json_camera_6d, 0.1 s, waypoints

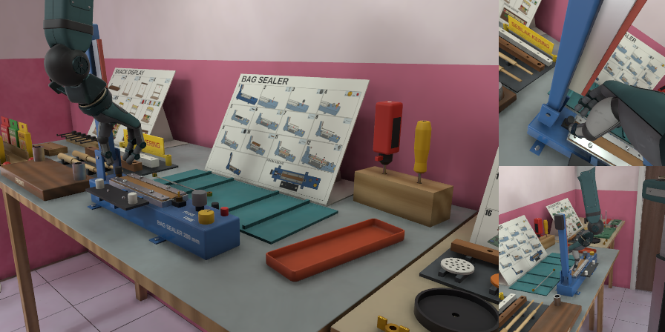R -283 -17 941, -15 91 39, 74 -16 65, 25, tips 15 26 124, 24 67 125, 6 67 125. Base. Camera 1138, -1 -96 -26
{"arm": {"position": [-0.283, -0.017, 0.941], "rotation": [-0.655, -0.386, 0.649, 0.741, -0.160, 0.653], "gripper": 0.025, "thumb": [0.015, 0.026, 0.124], "index": [0.024, 0.067, 0.125], "middle": [0.006, 0.067, 0.125]}, "base": [0.000, 0.000, 0.000]}

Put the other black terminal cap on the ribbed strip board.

{"arm": {"position": [-0.291, -0.007, 0.948], "rotation": [-0.661, -0.388, 0.643, 0.734, -0.157, 0.660], "gripper": 0.025, "thumb": [0.015, 0.027, 0.124], "index": [0.024, 0.067, 0.125], "middle": [0.006, 0.068, 0.125]}, "base": [0.000, 0.000, 0.001]}
